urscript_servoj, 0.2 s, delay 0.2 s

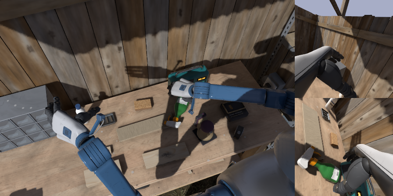R joints 48 26 -71 98 21 -67 24, 753 -19 1017, 22 -26 -94, 77 64 0, 112, tips 21 0 177, 30 133 178, 6 133 178, -18 133 173, -40 135 152. L joints 14 14 36 142 18 -87 55, 616 521 1424, 82 -24 -52, -41 -88 -25, 136, tips 21 15 175, 30 -148 177, 6 -149 178, -18 -150 173, -40 -147 146. Torso joints 639. Camera 28 376 2219, 55 -14 -83, -31 -95 -5
servoj([0.8446, 0.4587, -1.2403, 1.7177, 0.3586, -1.1680, 0.4197]) # right
rq_move(45) # right
set_thumb([0.021, 0.000, 0.177]) # right
set_index([0.030, 0.133, 0.178]) # right
set_middle([0.006, 0.133, 0.178]) # right
set_ring([-0.018, 0.133, 0.173]) # right
set_little([-0.040, 0.135, 0.152]) # right
servoj([0.2359, 0.2462, 0.6322, 2.4851, 0.3133, -1.5124, 0.9673]) # left
rq_move(0) # left
set_thumb([0.021, 0.015, 0.175]) # left
set_index([0.030, -0.148, 0.177]) # left
set_middle([0.006, -0.149, 0.178]) # left
set_ring([-0.018, -0.150, 0.173]) # left
set_little([-0.040, -0.147, 0.146]) # left
set_torso([0.639])

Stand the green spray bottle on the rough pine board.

servoj([0.8463, 0.4729, -1.2920, 1.7239, 0.3150, -1.0871, 0.3254]) # right
rq_move(46) # right
set_ring([-0.018, 0.134, 0.173]) # right
